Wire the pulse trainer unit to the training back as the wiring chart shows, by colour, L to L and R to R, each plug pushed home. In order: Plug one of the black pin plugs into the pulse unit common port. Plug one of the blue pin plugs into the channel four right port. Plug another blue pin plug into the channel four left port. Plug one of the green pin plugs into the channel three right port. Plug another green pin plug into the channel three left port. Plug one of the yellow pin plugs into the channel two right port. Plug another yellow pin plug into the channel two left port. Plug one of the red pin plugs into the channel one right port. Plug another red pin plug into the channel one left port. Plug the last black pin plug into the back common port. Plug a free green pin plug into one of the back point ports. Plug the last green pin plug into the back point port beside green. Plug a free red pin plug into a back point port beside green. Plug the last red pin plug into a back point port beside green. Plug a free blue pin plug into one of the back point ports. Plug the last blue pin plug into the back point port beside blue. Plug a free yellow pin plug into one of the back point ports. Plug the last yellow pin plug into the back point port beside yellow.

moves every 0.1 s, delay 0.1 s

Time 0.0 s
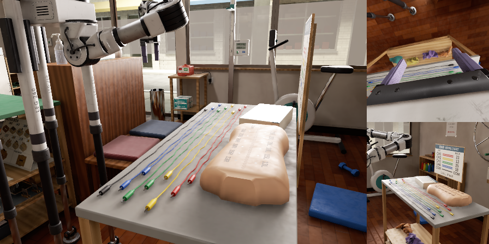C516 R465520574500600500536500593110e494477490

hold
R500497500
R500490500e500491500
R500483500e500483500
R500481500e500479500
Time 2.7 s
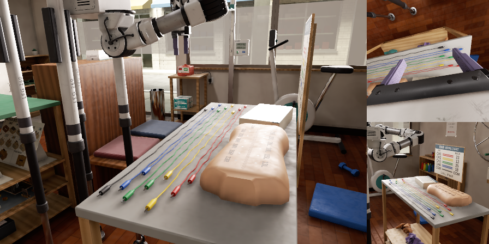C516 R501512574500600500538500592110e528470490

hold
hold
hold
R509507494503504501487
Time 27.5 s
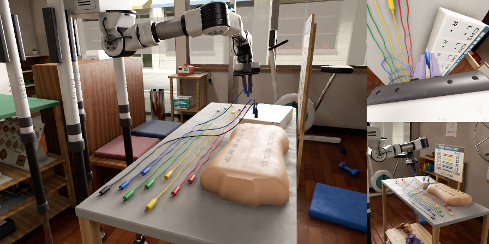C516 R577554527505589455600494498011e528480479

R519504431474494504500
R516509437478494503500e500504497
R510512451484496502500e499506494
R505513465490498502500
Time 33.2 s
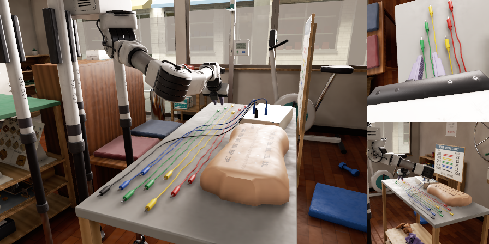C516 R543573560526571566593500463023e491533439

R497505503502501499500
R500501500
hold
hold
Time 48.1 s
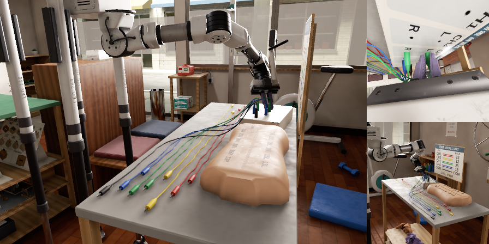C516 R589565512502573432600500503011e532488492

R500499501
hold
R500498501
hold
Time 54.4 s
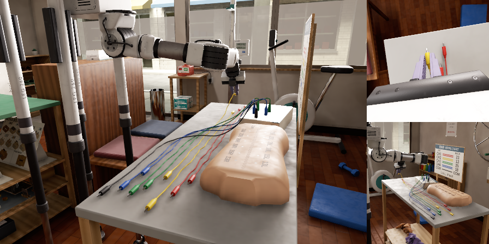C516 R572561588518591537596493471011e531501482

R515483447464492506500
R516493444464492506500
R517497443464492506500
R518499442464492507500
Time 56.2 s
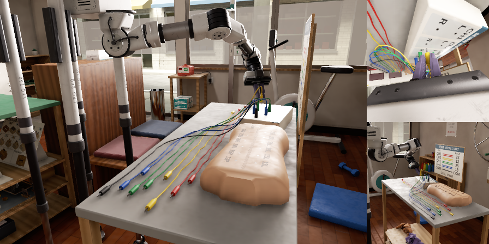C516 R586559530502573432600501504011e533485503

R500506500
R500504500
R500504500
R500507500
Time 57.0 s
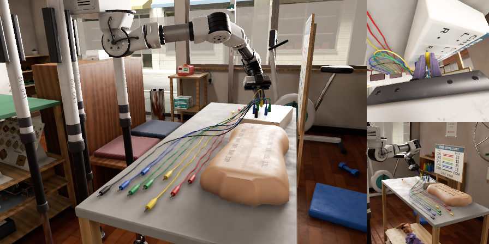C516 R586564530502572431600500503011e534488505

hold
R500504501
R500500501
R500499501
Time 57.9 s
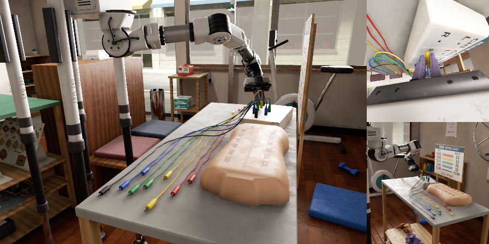C516 R586565530502573432600500503011e534488504

hold
R500499501
hold
hold
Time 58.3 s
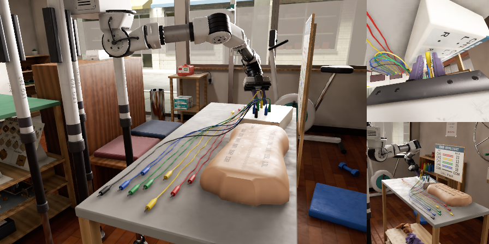C516 R586565530502573432600500503022e534488504

hold
hold
R499490509501500500500
R498481518505501499500
R493475525516503497500
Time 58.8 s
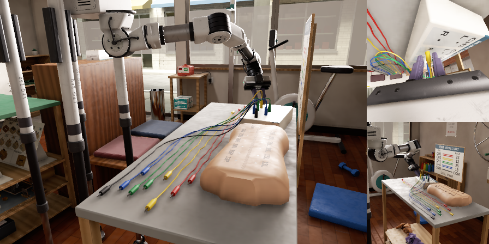C516 R586561534502575434600499503022e534486505

R487477525527506495500
R480482522534508495500
R474490519535508495500
R471498515536508495500
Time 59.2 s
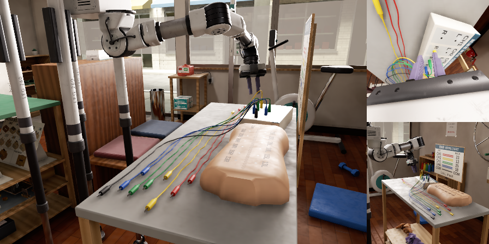C516 R577554543505596474599492491022e530480486

R470503513536508494500
R472508511536508494500
R473514510536507495500
R477520509536507495500
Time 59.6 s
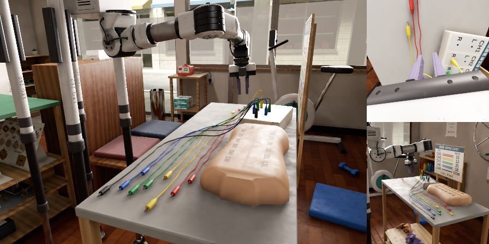C516 R568557547512598515597491479022e519488459

R479524509536508495500
R482527509536508495500
R483528508534507495500
R487526506527505495500
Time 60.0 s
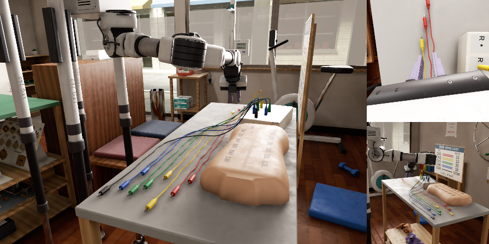C516 R561568549523580556594497466022e501513440

R490521505519504496500
R494512503510502498500
R497505501
hold
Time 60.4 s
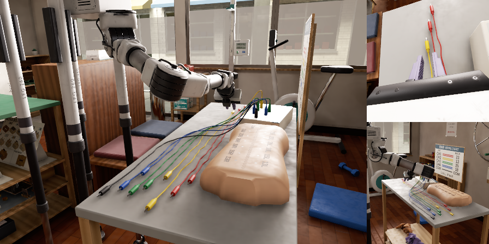C516 R558574551527568568593500463022e491526436

hold
hold
R503502509500501500495
R507505519
R510509527499501500500
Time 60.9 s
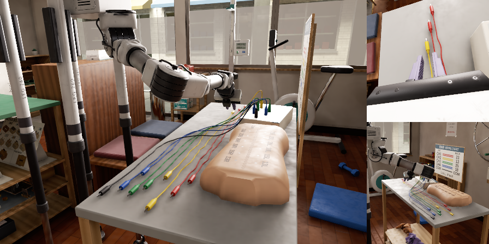C516 R559575554528568568593500462022e494527439

R511512528499502500500
R508514522
R505516513
R502514505
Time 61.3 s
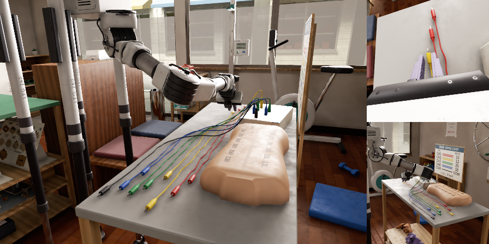C516 R563581563529569567592500461017e500531446

R500510501
R500505500
hold
hold
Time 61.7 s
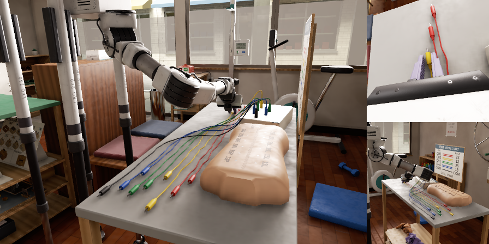C516 R563583563529568567592499460017e500533447

R500502500500500501483
hold
hold
hold
hold
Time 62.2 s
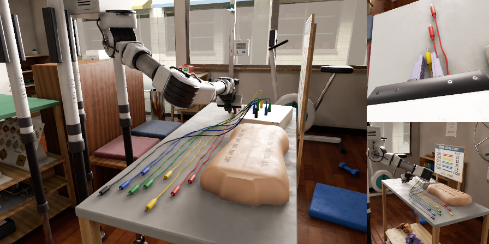C516 R563583563529568567592500460011e500533447

hold
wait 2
R499491499496499501500
R500478498492498502500
R503461496485496503500
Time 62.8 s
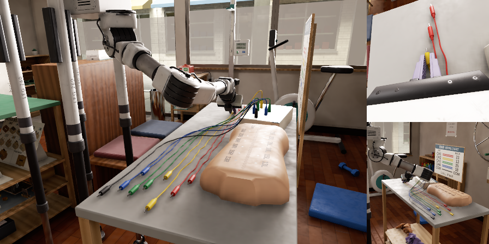C516 R563581563528570565592499461011e503529447

R504451495477495504500
R507446493472493505500
R510446491469493505500
R516451485468493505500
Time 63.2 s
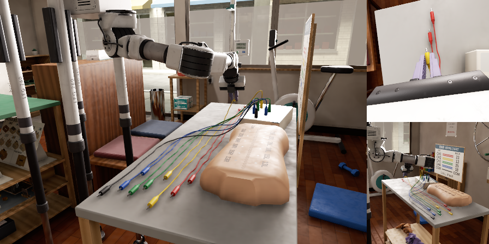C516 R565559560518591537595493470011e518501456

R522457480468493505500
R529468473468492506500
R534478469468492506500
R538489465468492505500
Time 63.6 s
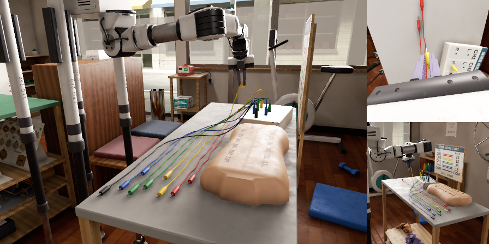C516 R575544551509600497598491485011e526481474

R540497463468493505500
R539506460467493505500
R537513459468492505500
R529524460470492504500
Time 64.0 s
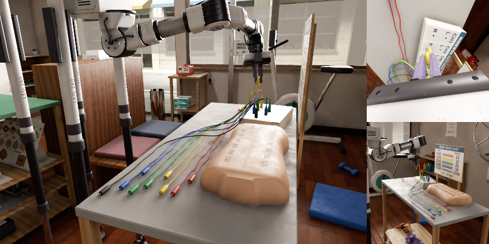C516 R588544538504592461600494496011e531479493

R520533463473493504500
R511534472480495502500
R505528482488497501500
R501517490
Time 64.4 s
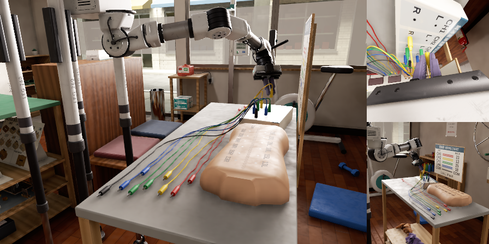C516 R596556526504575434600499505011e533486502

hold
hold
hold
hold
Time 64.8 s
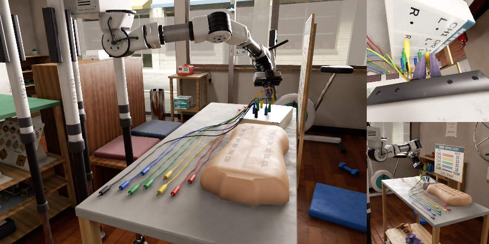C516 R596558524504574433600499506011e534487502

R501505499500499501500
R501508499500498501500
R501508499
R500505500
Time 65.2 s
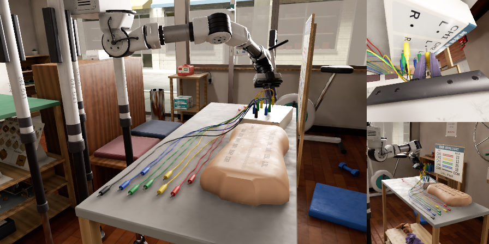C516 R596561524505574433600500507011e534488502

R500504500
R500505500
R500508500
R500511501
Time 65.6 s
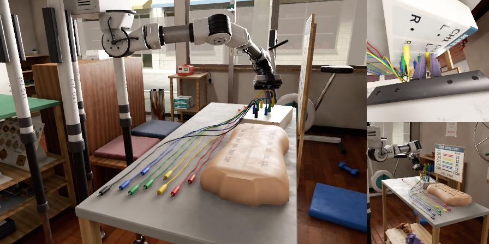C516 R596563523505574433600500507011e534490502

R500514500
R500513500
R500512500
hold
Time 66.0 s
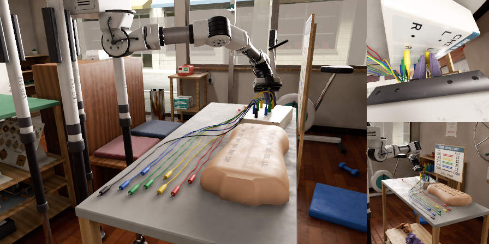C516 R596565523505573432600500507011e534491503

R500504500
R500500500
hold
hold
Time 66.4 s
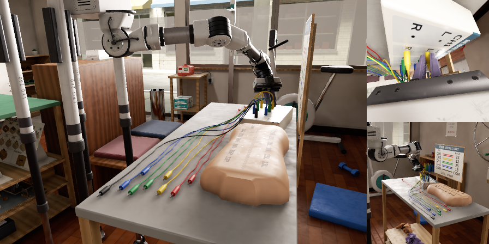C516 R596565523505574433600500507011e534491503

R500499500500500500512
hold
hold
hold
hold
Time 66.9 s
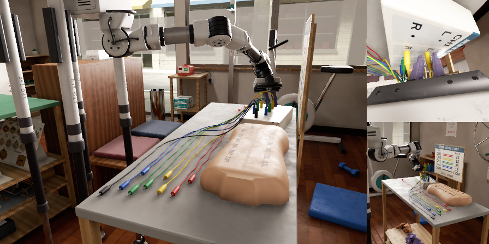C516 R596565523505574433600500507023e534491503

hold
R499490510502500500500
R497480520506501499500
R492475531516504497500
R486478534526507496500
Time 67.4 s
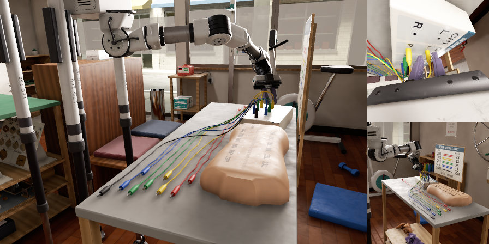C516 R595559530505580440600497505023e534487502

R481484535533508495500
R478490534535508495500
R476496532536508495500
R475501531536509496500e485519444
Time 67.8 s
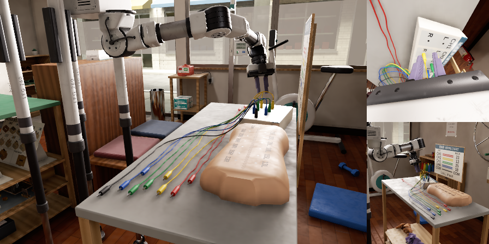C516 R588554542507596474599491494023e530484483

R475507529536509496500
R476512528536508496500
R477517527536508495500
R478522525536508495500
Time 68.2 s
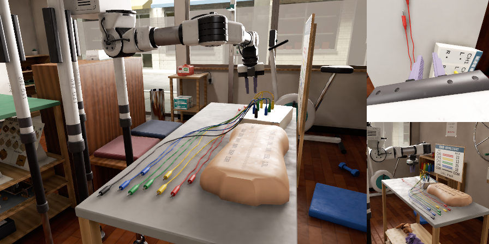C516 R578557553514597521597491479023e522497462

R480529523536508495500
R483532521534508496500
R486529518528506496500
R489524513519504497500
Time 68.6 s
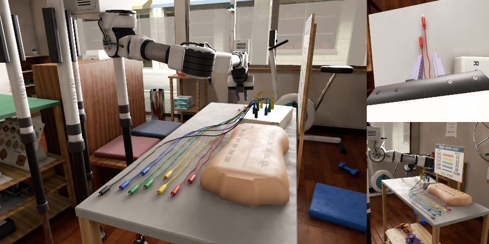C516 R571569562524577559594498465023e508523450

R493514507510502498500
hold
hold
R500500500
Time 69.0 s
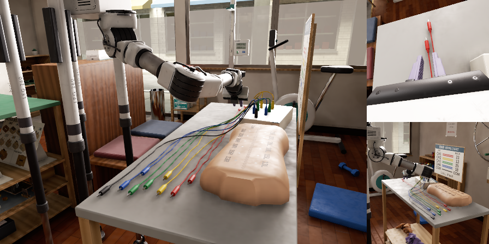C516 R569574564527568568593500463023e504529449

hold
R502501505500500500494
R505503514500501501500
R508507523
R510511529
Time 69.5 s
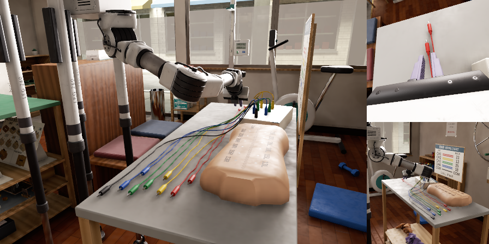C516 R571575569527568568593501462017e508530453

R509514526500501500500
R506515518
R503515508
R501512503
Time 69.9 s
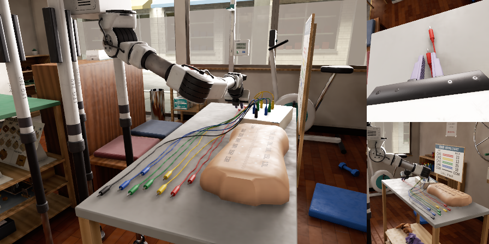C516 R574581577528568568592501461017e512533460

R500508500
hold
hold
hold
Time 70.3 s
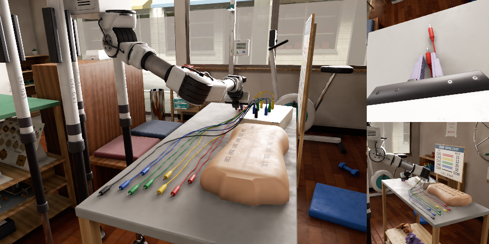C516 R574582577528568568592500461017e511534460

R500504500499500501484
hold
hold
hold
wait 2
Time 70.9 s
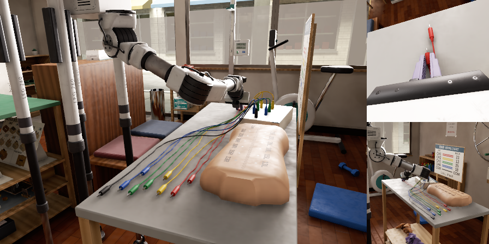C516 R574582577529568568592500461011e511534460

hold
hold
R499492499494499502500
R500480497488497503500
R503466495479495504500
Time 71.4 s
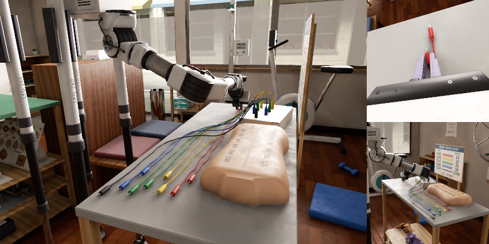C516 R574577576525575561593498463011e515529461

R504460493472493505500
R506459491467492506500
R509462487465492506500
R513468482465492506500
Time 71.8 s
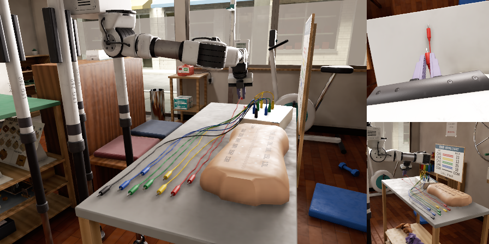C516 R576563573515594530596493474011e528503475

R516474477465492506500
R519482472465492506500
R521488469465492505500
R523495466465492505500
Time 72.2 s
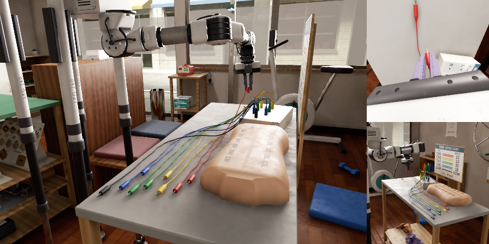C516 R584554562506598480599492490011e533488495

R523499464465492505500
R521504461466492506500
R518507460468493505500
R512511464475494504500
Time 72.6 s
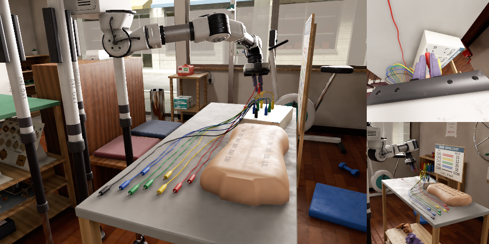C516 R591556547502580440600499502011e534488513

R507512472483496502500
R503509483492498501500
hold
hold
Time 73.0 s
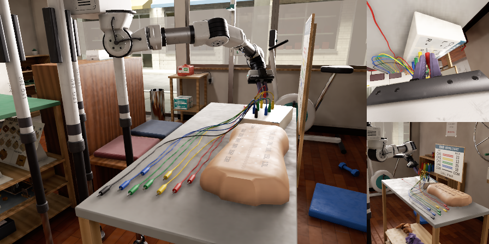C516 R593558541503574432600500504011e534491516

hold
R500505499499500500500
R500509499
R500509499
R501505500
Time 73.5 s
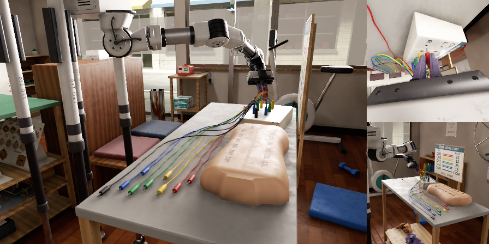C516 R593561541503573432600500504011e534493517

R500504500
R500505500
R500508500
R500512500
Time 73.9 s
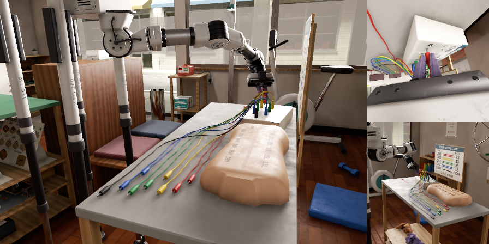C516 R593562541503573432600500504011e534494517

R499514501
R499513501
R500512501
hold
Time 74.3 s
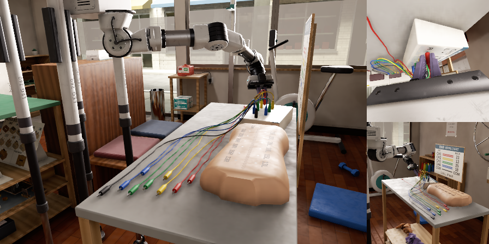C516 R593565541503572431600500504011e534496518

R500504500
R500500500
R500499501
hold
